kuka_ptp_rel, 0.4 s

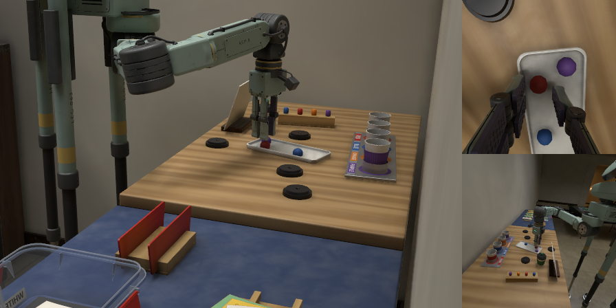R joints 65 92 -77 132 101 -98 -88, 576 3 52, 0 0 -100, 42 91 0, 31. Torso joints 599. Base. Camera 917 -1405 445, -28 91 -30, 95 30 3

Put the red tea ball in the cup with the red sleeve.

PTP_REL {A1 -0.10, A2 -0.42, A3 -2.59, A4 0.37, A5 -2.07, A6 1.70, A7 2.10}
